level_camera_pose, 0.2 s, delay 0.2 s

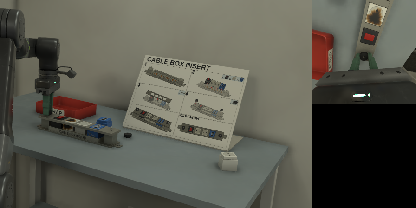R -356 435 1509, 0 100 0, -13 0 -99, 24. Base. Camera 1352, 2 24 97, 100 -8 0
R411609627500600500487500401024 B500500500

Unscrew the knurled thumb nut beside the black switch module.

R411609627500600500571500429000
